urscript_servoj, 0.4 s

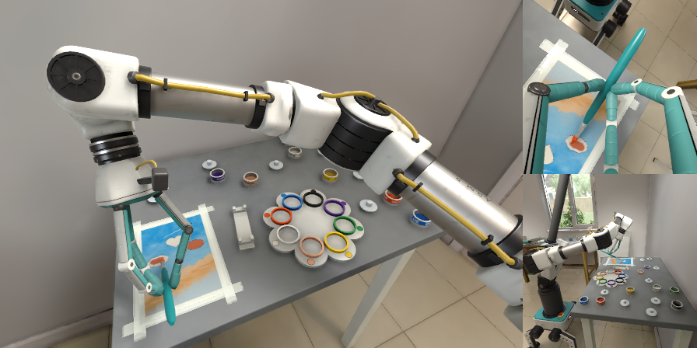R joints 130 -11 -77 71 131 -107 -3, 485 234 61, -50 -4 -87, -10 99 1, 6, tips 0 -13 198, 4 6 197, -5 6 197. Torso joints 74. Base. Camera 244 174 441, 72 -31 -62, -39 -92 1
servoj([2.2650, -0.1968, -1.3390, 1.2308, 2.2906, -1.8725, -0.0444])
rq_move(247)
set_thumb([0.000, -0.013, 0.198])
set_index([0.004, 0.006, 0.197])
set_middle([-0.005, 0.006, 0.197])
set_torso([0.074])
set_base([0.000, 0.000, 0.0000])

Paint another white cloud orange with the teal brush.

servoj([2.2619, -0.1739, -1.3355, 1.2767, 2.2995, -1.8616, -0.0223])
rq_move(255)
set_thumb([0.000, 0.002, 0.194])
set_index([-0.008, -0.004, 0.190])
set_middle([0.008, -0.004, 0.190])
set_base([0.000, 0.000, -0.0001])
